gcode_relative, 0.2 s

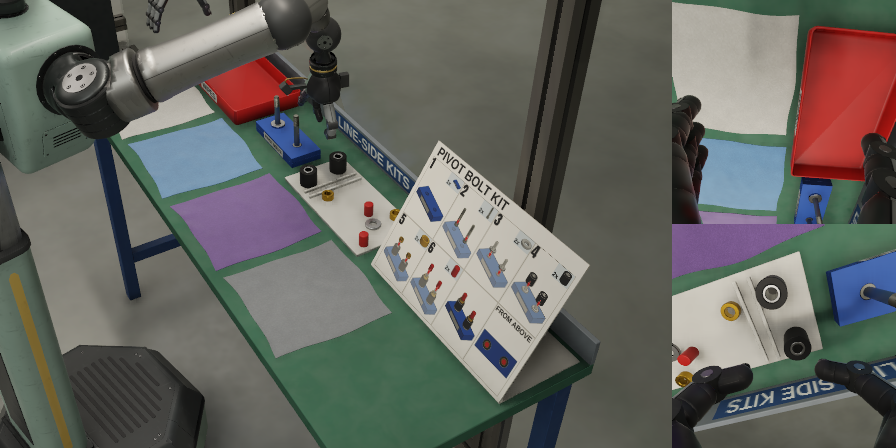R 597 -242 146, 1 1 -100, 42 91 1, 46, tips 0 -33 129, 23 103 129, 0 31 131, -23 103 129. L 597 302 221, -1 0 -100, 98 -20 -1, 126, tips 0 76 145, 23 -74 147, 0 -74 147, -23 -74 147. Base. Camera -494 -1448 1224, 52 56 -64, 73 -68 0

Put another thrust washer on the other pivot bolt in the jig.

T1 G91 G1 X-6.0 Y-29.2 Z-1.8 A0.1 B0.0 C6.9 S46.2
T2 G91 G1 X0.0 Y-0.4 Z0.1
